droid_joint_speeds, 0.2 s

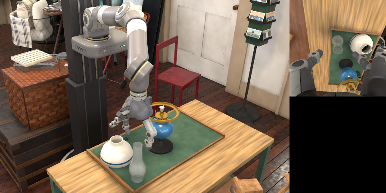R joints 7 71 -44 47 17 88 113, 746 -290 228, -1 0 -100, -100 -5 1, 93, tips 0 -59 176, 30 120 161, 0 57 178, -30 123 159. Torso joints 941. Camera 1496 -932 950, -65 59 -48, 66 75 2

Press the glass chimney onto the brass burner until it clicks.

[0.00, 0.05, 0.02, 0.00, 0.04, -0.06, 0.02, 0.39, 0.000, 0.008, 0.001, 0.000, 0.000, 0.000, 0.000, -0.011, 0.000, 0.000, 0.000, 0.000, -0.001]
